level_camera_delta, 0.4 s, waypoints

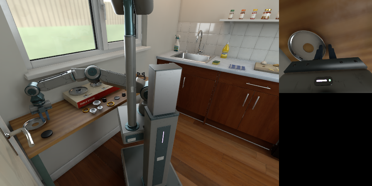R -627 589 707, 0 100 -1, 76 0 64, 19. Base. Camera 605, 0 48 88, 100 0 0

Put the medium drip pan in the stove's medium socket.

R501500500500500500481 B500500500
